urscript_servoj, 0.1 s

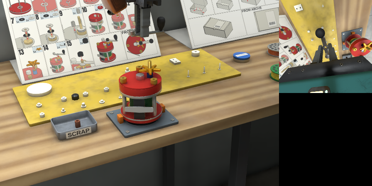R joints -15 7 95 3 77 -57, 705 178 154, 0 5 -100, -95 32 1, 19. Base. Camera -62 898 515, 66 -60 -45, -69 -73 -3
servoj([-0.2549, 0.1177, 1.6531, 0.0463, 1.3526, -0.9991])
rq_move(211)
set_base([0.000, 0.000, 0.0000])

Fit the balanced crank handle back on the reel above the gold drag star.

servoj([-0.3589, 0.0444, 1.6957, 0.0277, 1.3876, -0.8914])
rq_move(226)
set_base([0.000, 0.000, 0.0003])
